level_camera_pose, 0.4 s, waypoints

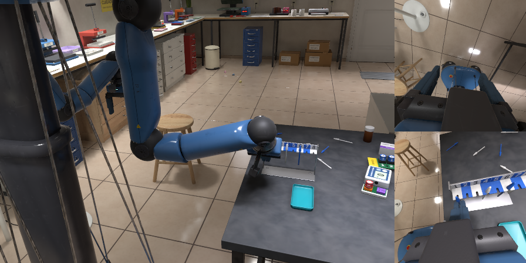R 199 512 901, 22 71 67, 95 0 -31, 3. L -346 499 1318, 0 100 0, 97 0 -23, 94. Base. Camera 581, -2 42 91, 100 4 0
R550628475522571567595500469003 L413625579500600500597500477094 B500500500

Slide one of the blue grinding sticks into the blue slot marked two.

R554628473522571567595500469000
